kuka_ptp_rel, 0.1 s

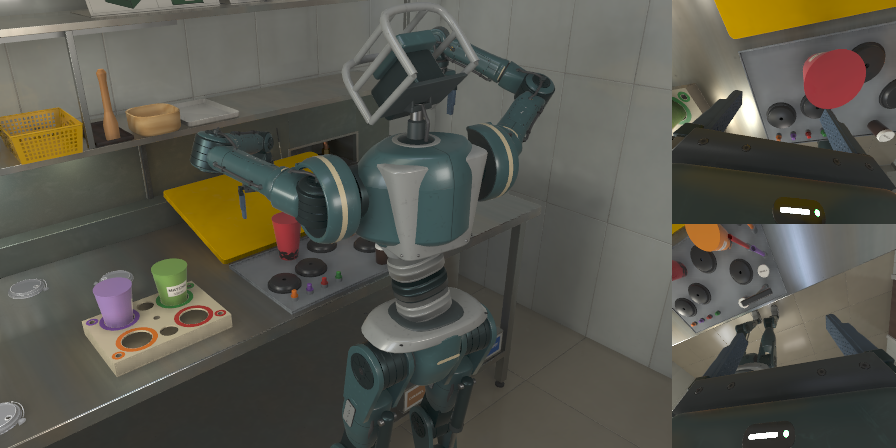R joints 130 62 -99 97 -67 113 -141, 401 -338 434, 0 0 -100, 0 -100 0, 110. L joints 102 27 -112 79 104 -76 35, 541 151 186, 0 0 -100, -22 -98 0, 110. Torso joints 489. Base. Camera -964 744 902, 79 -44 -43, -49 -87 -2

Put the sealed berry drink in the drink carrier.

R: PTP_REL {A1 -0.01, A2 -0.03, A3 0.00, A4 0.04, A5 0.01, A6 -0.03, A7 0.05}
L: PTP_REL {A1 -0.74, A2 -3.22, A3 0.45, A4 -3.08, A5 0.44, A6 -0.28, A7 0.26}
L: GRIP(110.0)
